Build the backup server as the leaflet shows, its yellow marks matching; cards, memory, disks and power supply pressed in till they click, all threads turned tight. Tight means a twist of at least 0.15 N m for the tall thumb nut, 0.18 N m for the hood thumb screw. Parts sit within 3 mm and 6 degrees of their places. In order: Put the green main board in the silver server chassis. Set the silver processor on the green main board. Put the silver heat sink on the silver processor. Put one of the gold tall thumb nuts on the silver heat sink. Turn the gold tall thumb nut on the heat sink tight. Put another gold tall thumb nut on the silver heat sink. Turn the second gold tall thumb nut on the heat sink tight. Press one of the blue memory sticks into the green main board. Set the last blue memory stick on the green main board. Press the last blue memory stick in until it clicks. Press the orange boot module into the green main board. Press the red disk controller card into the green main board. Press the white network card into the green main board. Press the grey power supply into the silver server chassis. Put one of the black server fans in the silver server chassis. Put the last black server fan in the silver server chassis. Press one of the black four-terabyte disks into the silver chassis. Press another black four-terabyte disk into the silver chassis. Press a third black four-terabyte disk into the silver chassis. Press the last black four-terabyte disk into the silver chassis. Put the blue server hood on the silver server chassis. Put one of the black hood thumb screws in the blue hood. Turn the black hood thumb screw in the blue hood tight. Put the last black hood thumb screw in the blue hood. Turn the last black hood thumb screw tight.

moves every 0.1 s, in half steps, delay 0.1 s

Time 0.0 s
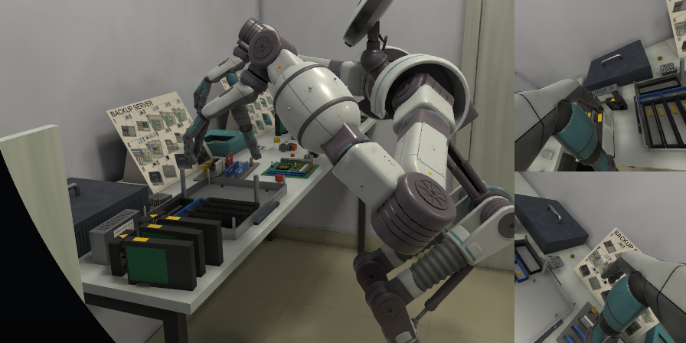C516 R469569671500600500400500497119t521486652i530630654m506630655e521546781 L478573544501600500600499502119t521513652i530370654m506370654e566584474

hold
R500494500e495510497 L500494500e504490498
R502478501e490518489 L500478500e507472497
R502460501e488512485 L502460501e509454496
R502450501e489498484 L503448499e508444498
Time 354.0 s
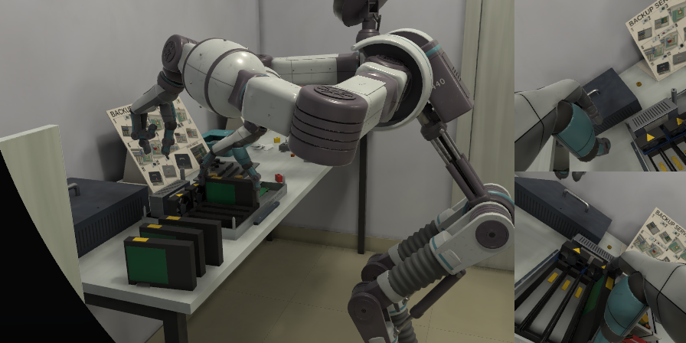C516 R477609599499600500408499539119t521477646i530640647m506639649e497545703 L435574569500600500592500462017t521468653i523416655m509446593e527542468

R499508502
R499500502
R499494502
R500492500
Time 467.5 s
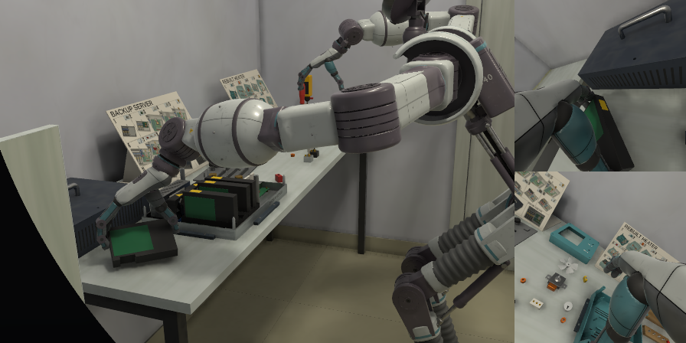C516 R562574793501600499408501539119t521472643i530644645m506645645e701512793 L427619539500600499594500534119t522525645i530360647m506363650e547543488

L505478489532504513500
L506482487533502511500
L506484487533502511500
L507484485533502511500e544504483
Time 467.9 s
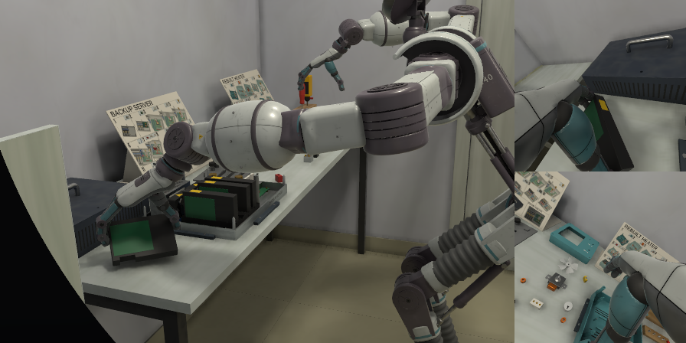C516 R562574793501600499408501539119t521472643i530644645m506645645e701512793 L428616538493597522595500532119t522525645i530360647m506363650e558542482

L507484485533504511500e541506483
L506486483533504511500e539506487
L506488483533502511500e534502488
L506490483531502510500e530502490
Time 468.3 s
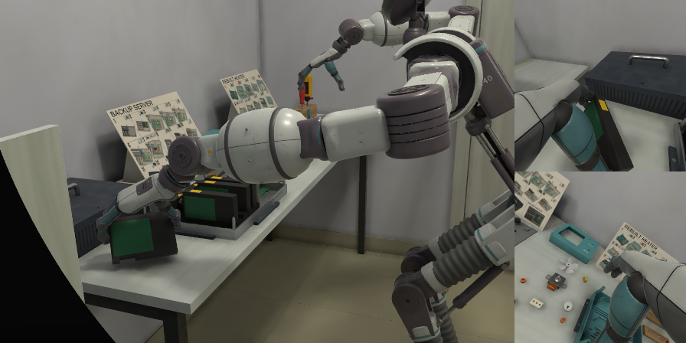C516 R562574793501600500408501539119t521472643i530644645m506645645e701513793 L428614535487589544596500529119t521525645i530360647m506363650e566543479

L506490483531502510500e526504493
L506494483533502511500e525508494
Re499502502 L505496484533502511500e520518494
L504498482531502510500e519526496
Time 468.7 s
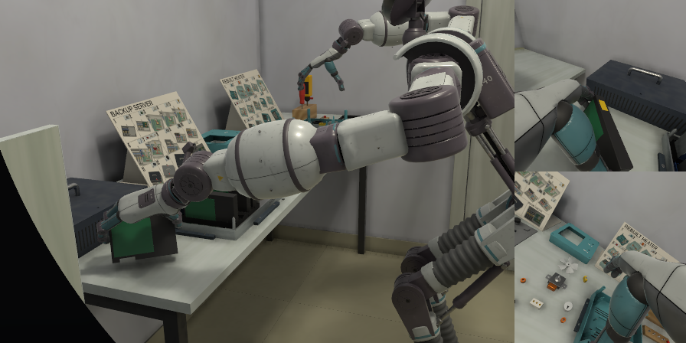C516 R562574793501600500408501539119t521472643i530644645m506645645e701513793 L429613533482575563596500528119t520525645i530360647m506363650e572544477

L503496483530502509500e515532498
L506504483531502507500e510534499
L505500484532502509500e507532500
L505506484532502509500e503536502
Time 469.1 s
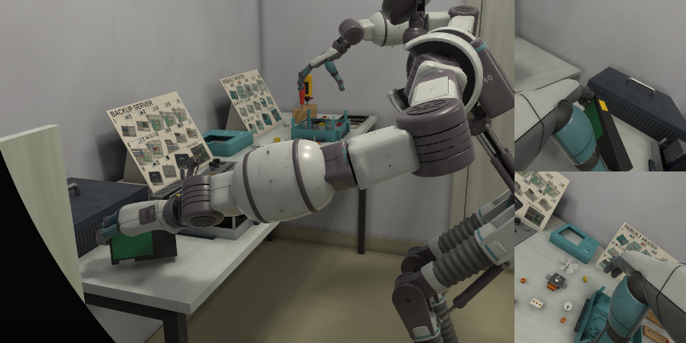C516 R562574793501600500408501539119t521472643i530644645m506645645e701513793 L430612530479559578597500526119t520525645i530360647m506363650e575550476

L502502489524502508500
hold
hold
hold
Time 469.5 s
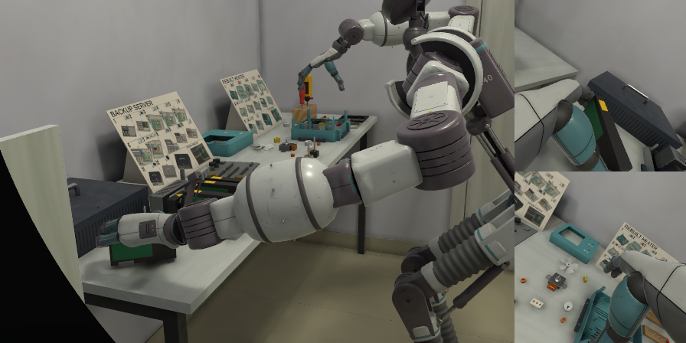C516 R562574793501600500408501539119t521472643i530644645m506645645e701513793 L430613529478547585597501525119t519525645i530360647m505363650e576556476

hold
hold
L501502494506500499500t502473508i499526508m501514503
L501506494508500498500
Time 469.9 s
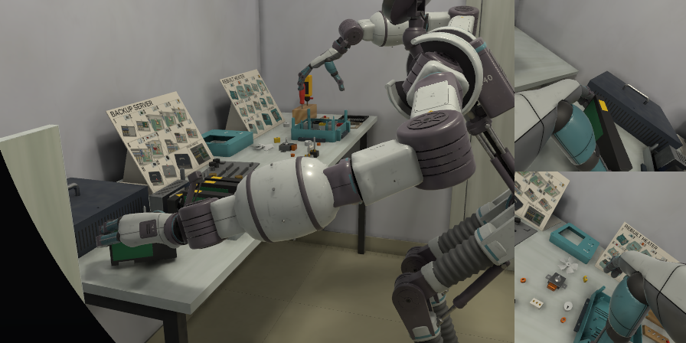C516 R562574793501600500408501539119t521472643i530644645m506645645e701513793 L430613529478547585597500525119t519525645i530360647m505363650e576556476

L500508496507500500500
L500508500504500500500
L501508498t503471508i499525507m501512502
L501504498
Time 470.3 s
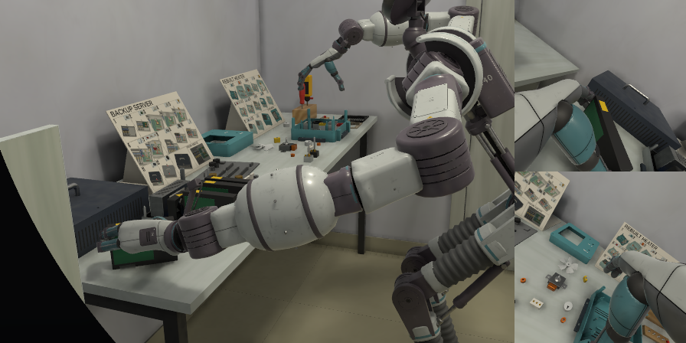C516 R562574793501600500408501539119t521472643i530644645m506645645e701513793 L430615528478543588597499525119t519527645i530361648m506364651e576559477

L501504498
hold
hold
L500498500500500500500
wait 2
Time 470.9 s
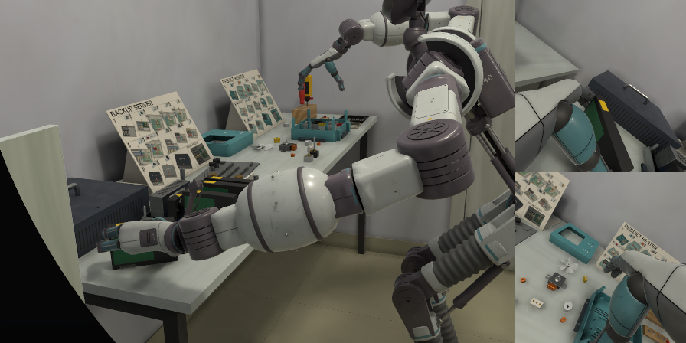C516 R562574793501600500408501539119t521472643i530644645m506645645e701513793 L430615528478543587597500525119t521527645i530361648m506364651e576560477

hold
L500498500500500500500
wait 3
Lt502471508i499523507
L500500500t501485506i499511504m500506501
Lt500501500i500500501m500500501
Li500500499m500499500
Lt500500499i500501500m500499499
Lt497499500i500501500
Lt501501498i500500499m500499498
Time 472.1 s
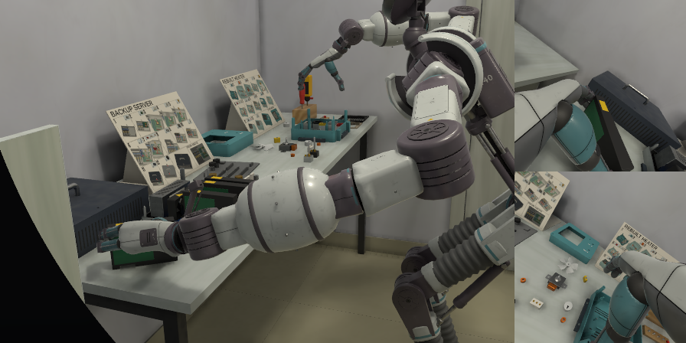C516 R562574793501600500408501539119t521472643i530644645m506645645e701513793 L430615528478543587597500525119t521529644i530358646m506362650e576560477

Lt500504497i500496497m500494495
Lt500508493i500492493m500491492
Lt497508493i500490492m500488491
Lt500504496i500494495m500492494
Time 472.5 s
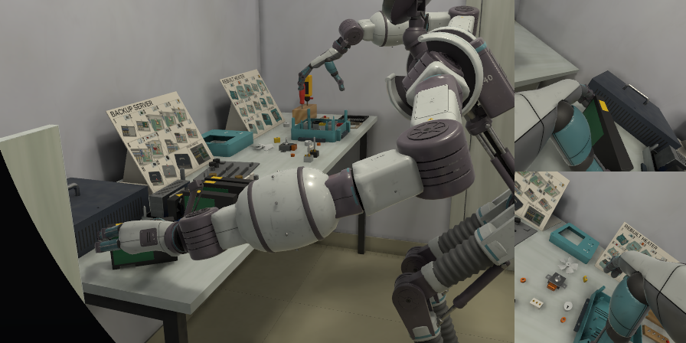C516 R562574793501600500408501539119t521472643i530644645m506645645e701513793 L430615528478543587597500525119t521534640i530354643m506357645e576560477

Lt501499501i500498499m500496498
Lt502499502
hold
Lt501499501
hold
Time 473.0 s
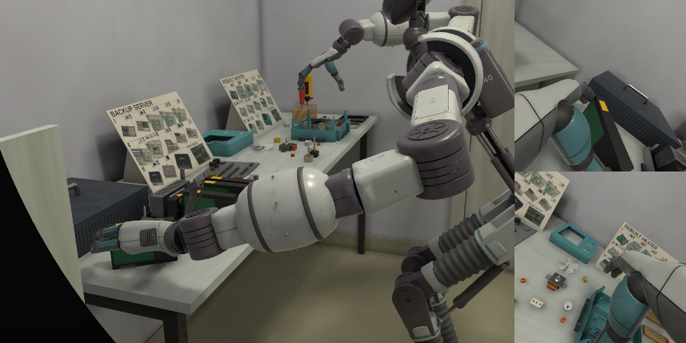C516 R562574793501600500408501539119t521472643i530644645m506645645e701513793 L430615528478543587597500525119t521536639i530349639m506349640e576560477

Lt500499501
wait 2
L502492497501500498500
L504478490
L504464486
L503454483
L502448485496506502500
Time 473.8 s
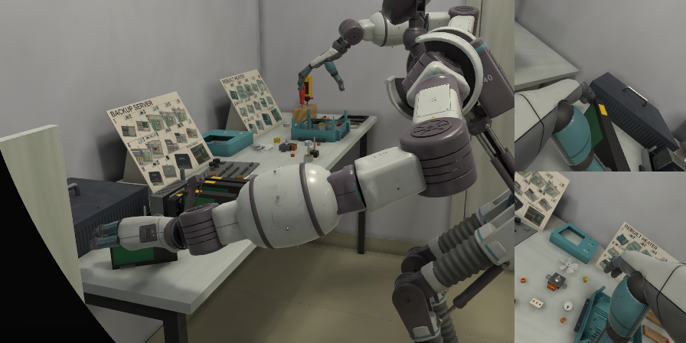C516 R562574793501600500408501539119t521472643i530644645m506645645e701513793 L431611526478543588597499525119t521536639i530349639m506349640e577559476

L500444488490514505500
L499446494483522508500
L496450500481526512500
L493454503480528513500
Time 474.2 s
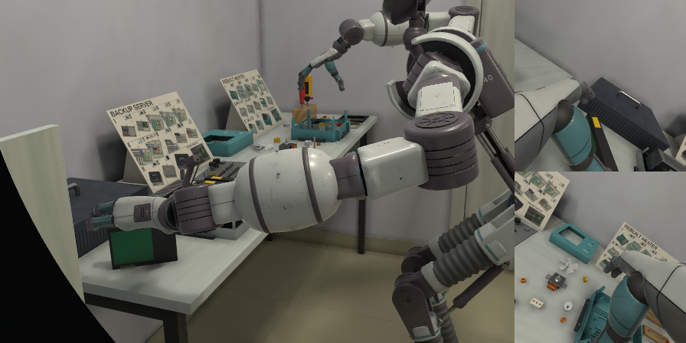C516 R562574793501600500408501539119t521472643i530644645m506645645e701513793 L431600524484548586599504517119t521536639i530349639m506349640e577556476

L493456503478528512500
L495456504478528512500
L495456504478528512500
L496460502481526512500
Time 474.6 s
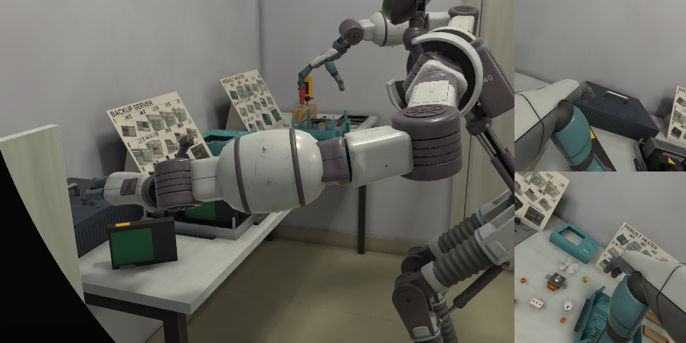C516 R562574793501600500408501539119t521472643i530644645m506645645e701513793 L431591524495560580599514495119t521536639i530349639m506349640e571552477

L495466504483524508500e466470509
L495472504487520506500e472474511
L498480503490514505500e480484506
L499486502495508504500
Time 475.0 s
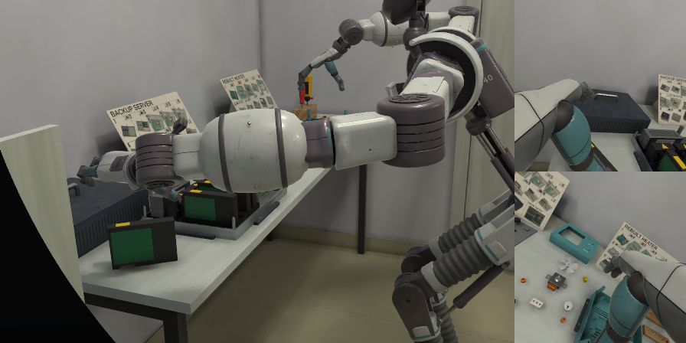C516 R562574793501600500408501539119t521472643i530644645m506645645e701513793 L430584525504569572595519476119t521536639i530349639m506349640e565547480

hold
hold
hold
hold
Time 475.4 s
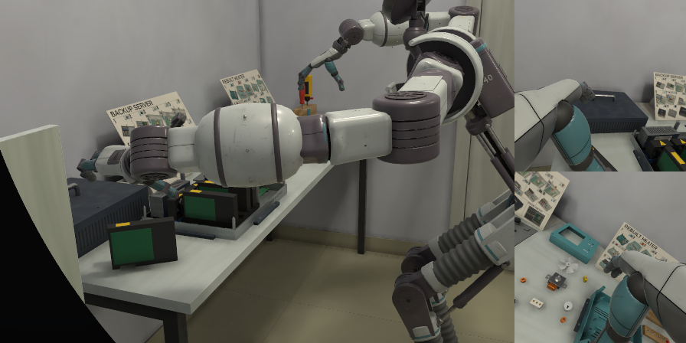C516 R562574793501600500408501539119t521472643i530644645m506645645e701513793 L430583525505571570594520473119t521536639i530349639m506349640e563546480

Lt500499500i500502501
Lt500494504i500506506m500503503
Lt500487508i500512510m500510508
Lt497481511i501512510m500517512
Lt500483509i501511507m500512509
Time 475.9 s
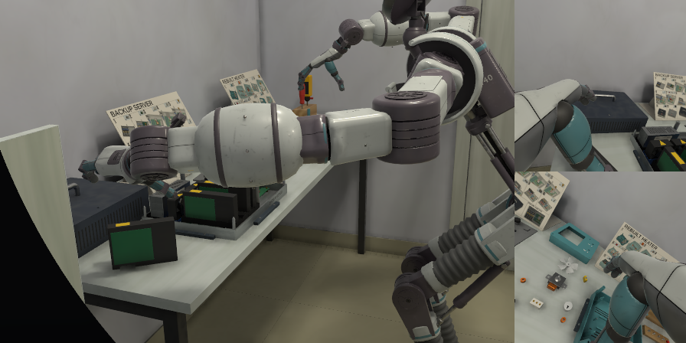C516 R562574793501600500408501539119t521472643i530644645m506645645e701513793 L430583525505571570594520473119t521528645i530356647m506355645e563546480

Lt504490505i500512506m500512507
Lt502496502
hold
Lt499495501
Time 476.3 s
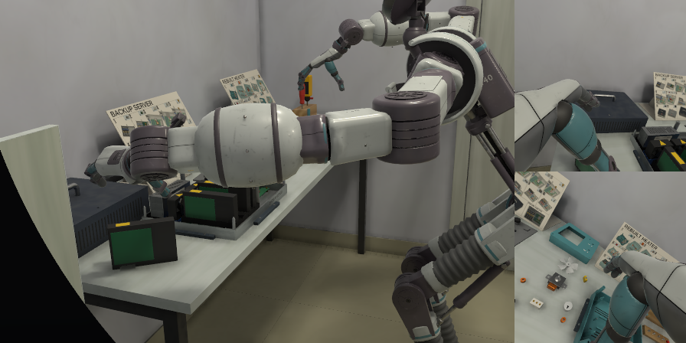C516 R562574793501600500408501539119t521472643i530644645m506645645e701513793 L430583525505571570594520473119t522514652i530371654m506369654e563546480

L500500500496504502500t499492501i500502500m500504500
L499500502492510505500t500489501i500505500m500507500
L500498504489516507500t500489501i500508500m500510500
L499498506483520508500t500489500i500506499m500511500
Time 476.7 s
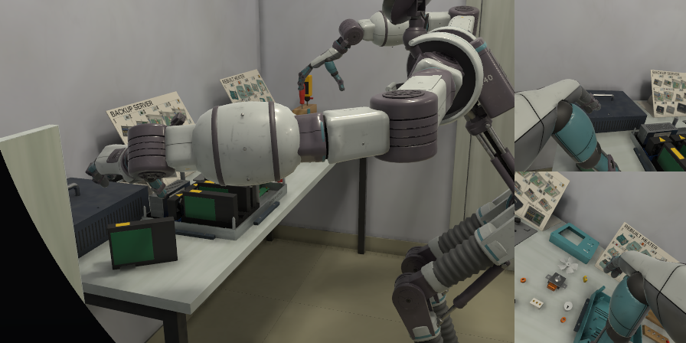C516 R562574793501600500408501539119t521472643i530644645m506645645e701513793 L430583525506573568592522468107t522504653i530380656m506375654e562545480

L499498506479524511500t500489500m500511500
L500500507481526512500t500489500i500504499m500511500
L500500507481526512500t500489500i500507499m500511500
L500500507481526512500t500489500i500509500m500511500
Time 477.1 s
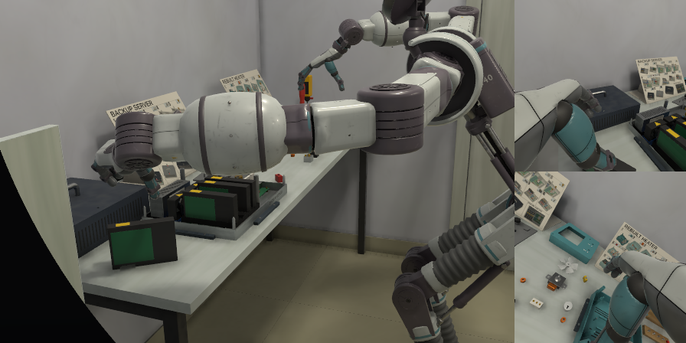C516 R562574793501600500408501539119t521472643i530644645m506645645e701513793 L430583526511582556583523450083t522491653i530386655m506389654e557543483

L500498507479526511500t500490500i500510500m500511500
L500498507479526511500t500491500i500511500m500511500
L500500507479526511500t500493500i500511500m500511500
L499500509481526512500t500499500i500511500m500505500
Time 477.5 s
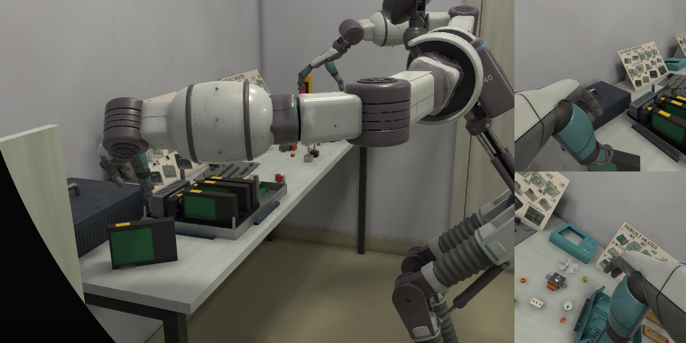C516 R562574793501600500408501539119t521472643i530644645m506645645e701513793 L431583526512590541570521432057t522479653i530399655m506403655e552540486

L502500508481526512500t500499500i500505500m500504500
L502500508479526511500t500503500i500501500m500501500
L502502508479524511500t500492499i500504499m500504499
L502504508479524511500t500499500i500502500m500501500
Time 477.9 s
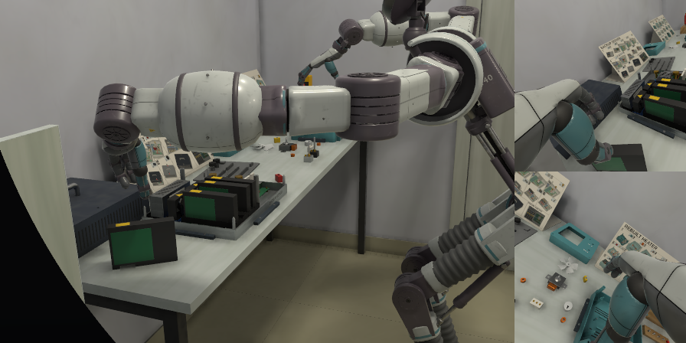C516 R562574793501600500408501539119t521472643i530644645m506645645e701513793 L431584527511596526554516418051t522478653i530406655m506408654e548538488

L502504508481526512500t500497500i500503500m500501500
L501504510481526512500t500501500i500500501m500499500
L502508508479526511500
L502514508479526511500
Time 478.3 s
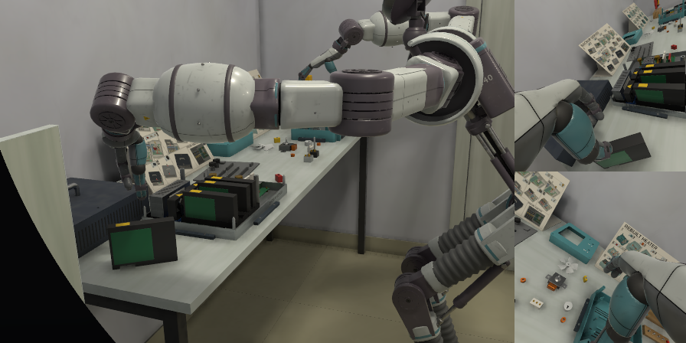C516 R562574793501600500408501539119t521472643i530644645m506645645e701513793 L431585528505599510537508408046t522475653i529409655m506409654e545536490

L503528507483520508500
L502548504490514505500
L502556501
L500548500
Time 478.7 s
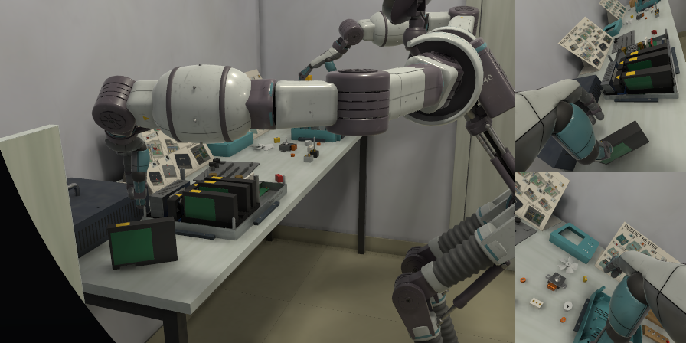C516 R562574793501600500408501539119t521472643i530644645m506645645e701513793 L431592529501600500524500403046t522475653i529409655m506409654e544536491

L500530500500500500500
hold
hold
hold
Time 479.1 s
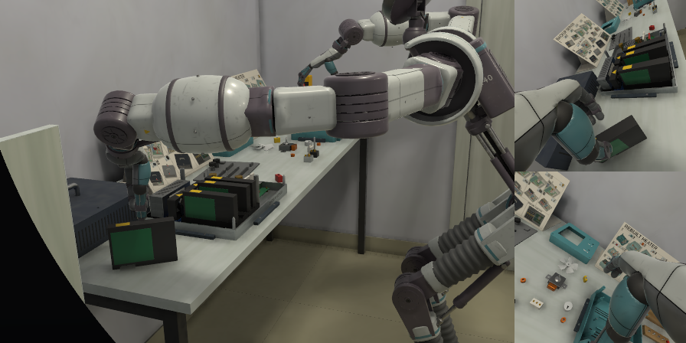C516 R562574793501600500408501539119t521472643i530644645m506645645e701513793 L431598529501600500524500403046t522475653i529409655m506409654e543537491

L498502499
L497512501
L499524502
L501532503
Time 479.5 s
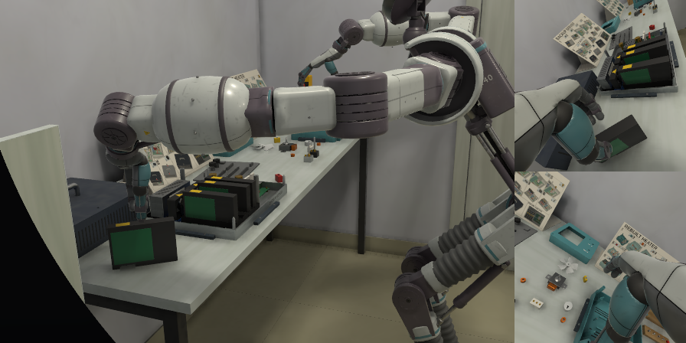C516 R562574793501600500408501539119t521472643i530644645m506645645e701513793 L431599529501600500524500403046t522475653i529409655m506409654e543537491

L502536501
L500532500
L500524500
L500514500
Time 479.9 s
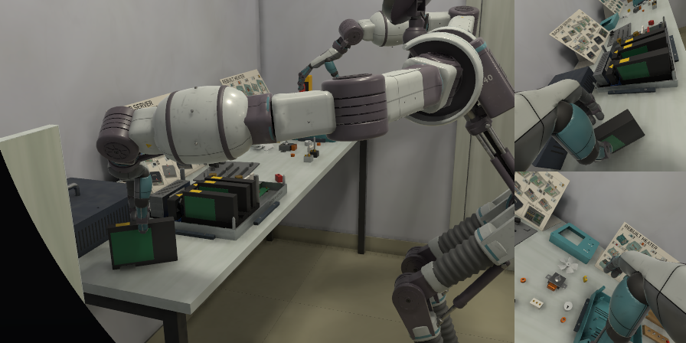C516 R562574793501600500408501539119t521472643i530644645m506645645e701513793 L431606529501600500524500403046t522475653i529409655m506409654e543539491

hold
hold
hold
Lt500497500i500506499m500503500
Lt500494500i500509499m500506500
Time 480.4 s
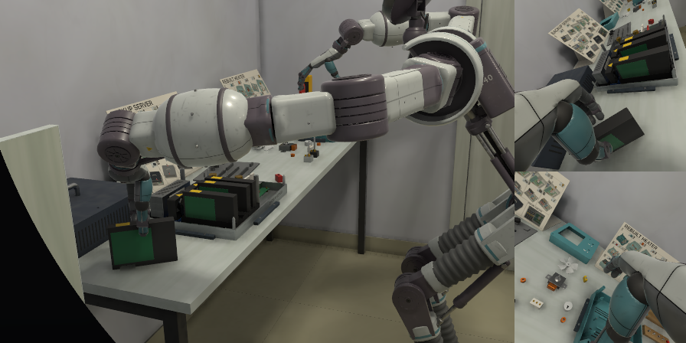C516 R562574793501600500408501539119t521472643i530644645m506645645e701513793 L431607529501600500524500403046t522475653i529409655m506409654e543539491

Lt500491500i500512499m500509500
Lt500490500i500511500m500510500
Lt500490500i500504500m500510500
Lt500497500i500499500m500504500
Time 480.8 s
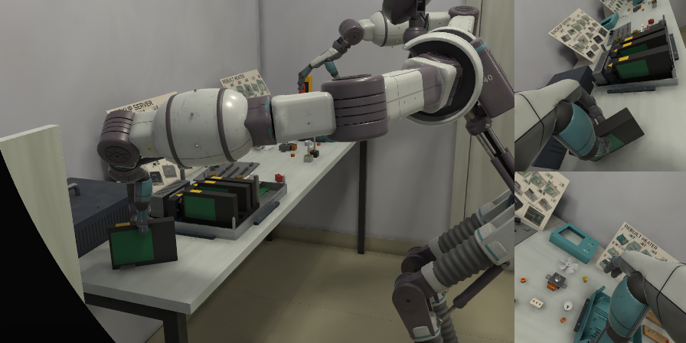C516 R562574793501600500408501539119t521472643i530644645m506645645e701513793 L431607529501600500524500403025t522465653i529421655m506419654e543539491

Lt500503500
Lt501489497i500510498m500503499
Lt502475492i500518495m500508497
Lt503466487i500523492m500511495
hold
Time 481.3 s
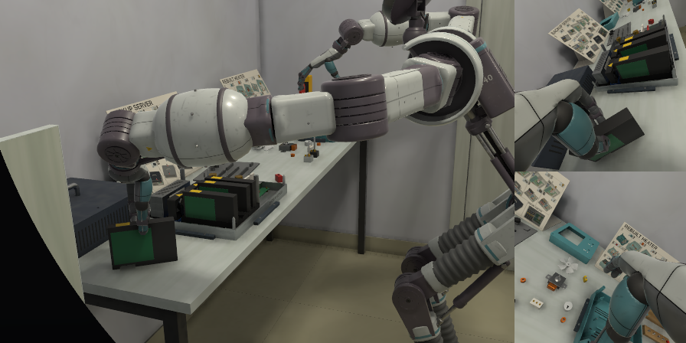C516 R562574793501600500408501539119t521472643i530644645m506645645e701513793 L431607529501600500524500403021t522464653i530423654m506422654e543539491

Lt503467488i499523492m501511496
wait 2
Lt503468489i500522492m500510496
Lt503470489i500520492m500509496
Lt503472490i500519493
L500490500t502474492i500518494m501508497
L500470500t502475492i500517494
L500442500
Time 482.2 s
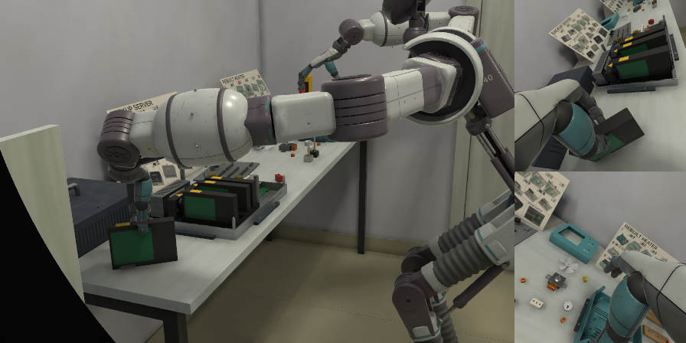C516 R562574793501600500408501539119t521472643i530644645m506645645e701513793 L431607529501600500524500403020t522463653i530423655m506422654e543539491

L502418504t502476492i499516494
L510408514499504502500
L523414531499510502500
Re500500500 L534432547500516500500t503475492e509486494
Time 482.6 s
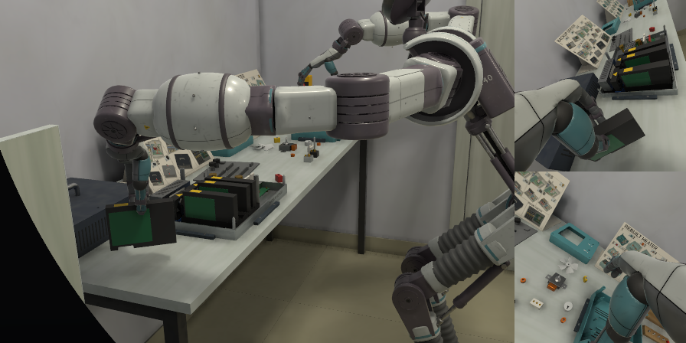C516 R562574793501600500408501539119t521472643i530644645m506645645e701513793 L432593530500600500523500403020t522463653i530423655m506422655e544537490

L543450560501520498500i500517494
L548460566501524498500
L551470570500524500500
L551474572500526500500
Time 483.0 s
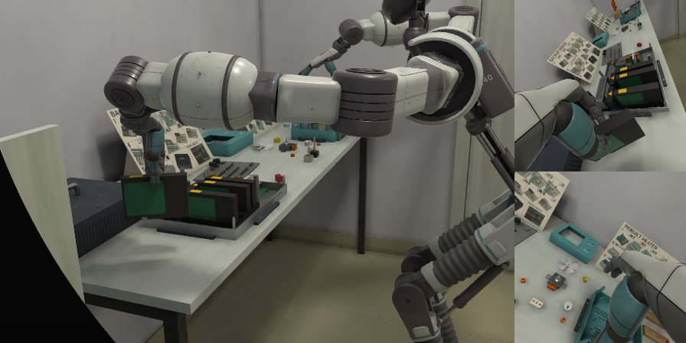C516 R562574793501600500408501539119t521472643i530644645m506645645e701513793 L440582541500600500510500400020t522463653i530423655m507422655e546536489

L551478572501526498500
L553478573501526498500
L553480573501524498500
L553480573501526498500
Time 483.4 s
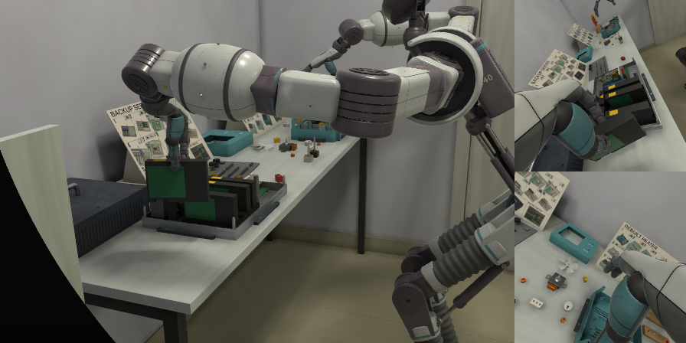C516 R562574793501600500408501539119t521472643i530644645m506645645e701513793 L451578556499600499491499400020t522463653i531423655m507422655e547536489

L553482573501526498500e489488510
L553486573501526498500e486486510
L551494572501526498500e484490511
L547516565501522498500e487496509
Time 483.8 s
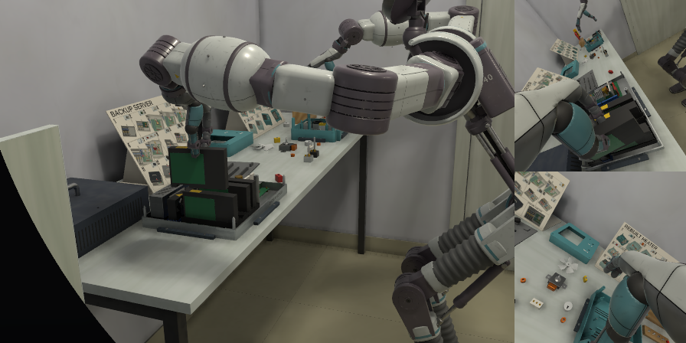C516 R562574793501600500408501539119t521472643i530644645m506645645e701513793 L462575571499600499473499404020t522463653i531423655m507422655e545534490

L536542551501516498500e489502507
L522564533501510498500e492506505
L509576513501506498500e497510501
L501568503e500508500
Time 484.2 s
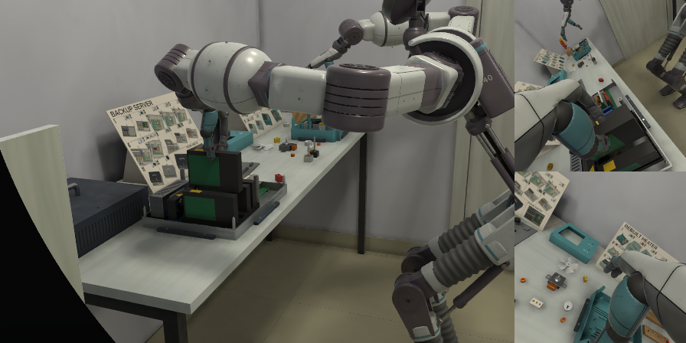C516 R562574793501600500408501539119t521472643i530644645m506645645e701513793 L470583582500600499461499408020t522463653i531423655m507422655e543534491

L501552498
L502530501
hold
hold
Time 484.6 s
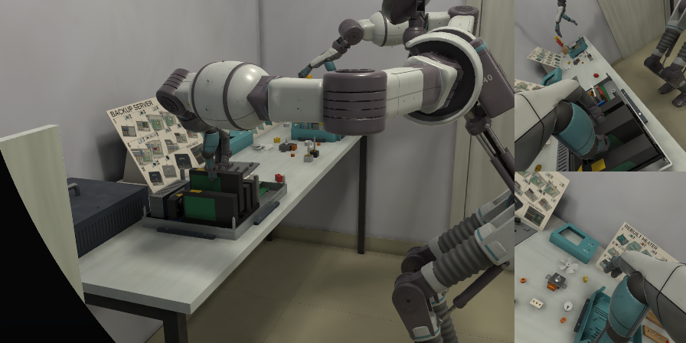C516 R562574793501600500408501539119t521472643i530644645m506645645e701513793 L470595582501600499461500408020t522463653i531423655m507422655e543536491

hold
hold
hold
L500504500500498500500
L500510500498498499500
